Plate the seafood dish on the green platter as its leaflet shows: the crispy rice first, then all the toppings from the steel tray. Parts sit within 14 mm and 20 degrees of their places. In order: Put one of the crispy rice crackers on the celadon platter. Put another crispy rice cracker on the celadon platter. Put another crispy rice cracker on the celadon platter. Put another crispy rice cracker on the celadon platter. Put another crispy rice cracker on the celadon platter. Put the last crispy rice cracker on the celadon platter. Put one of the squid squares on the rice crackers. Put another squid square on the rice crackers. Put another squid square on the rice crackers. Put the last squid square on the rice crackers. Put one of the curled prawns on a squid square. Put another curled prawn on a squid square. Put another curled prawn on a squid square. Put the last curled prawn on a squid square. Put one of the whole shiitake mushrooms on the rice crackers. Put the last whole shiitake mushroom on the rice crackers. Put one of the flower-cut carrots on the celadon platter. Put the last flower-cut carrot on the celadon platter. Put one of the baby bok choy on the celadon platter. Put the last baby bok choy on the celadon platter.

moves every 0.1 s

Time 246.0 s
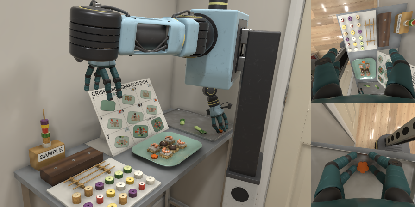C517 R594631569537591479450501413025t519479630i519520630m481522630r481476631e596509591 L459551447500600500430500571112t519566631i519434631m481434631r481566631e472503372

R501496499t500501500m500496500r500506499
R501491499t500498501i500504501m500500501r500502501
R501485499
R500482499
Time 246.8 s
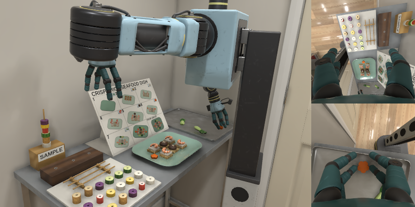C517 R594625569537591479450500413027t519478631i519521631m481523631r481478632e596503591 L459551447500600500430500571112t519566631i519434631m481434631r481566631e472503372

Rr500503499
R499499498500499500500
R493496495500495500500
R484492489500488500500m500497499
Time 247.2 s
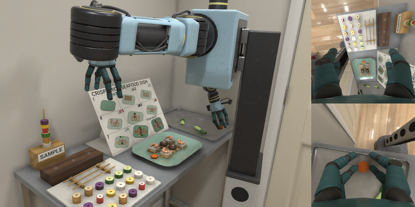C517 R594625569537591479452500413027t519478631i519522631m481523632r481478631e596503591 L459551447500600500430500571112t519566631i519434631m481434631r481566631e472503372

R469492480500478500500
R454495472500468500500
R442498466500461500500m500497499
R436499464500458500500
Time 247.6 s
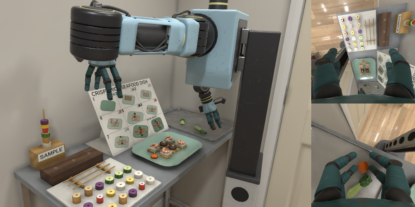C517 R581623561542590492482500402027t519478631i519522631m481522631r481478631e595512591 L459551447500600500430500571112t519566631i519434631m481434631r481566631e472503372

R433499462501457500500m500496499e474575491
R432500462501457501500e464576485
R432500461501456501500e454573480
R434501462500456500500r500503499
